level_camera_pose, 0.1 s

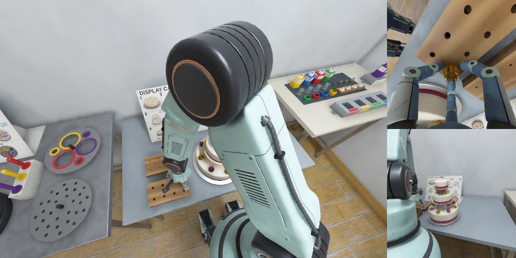R -57 698 198, 0 100 -1, -46 1 89, 39, tips 0 -27 147, 24 14 147, -24 13 146. Base. Camera 746, 0 82 57, 100 0 0
R486674299500600499454501589039t500500500i500500500m500500500 B500500500

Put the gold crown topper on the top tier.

R486675299500600500454501589031t500505500i496498500m504498500
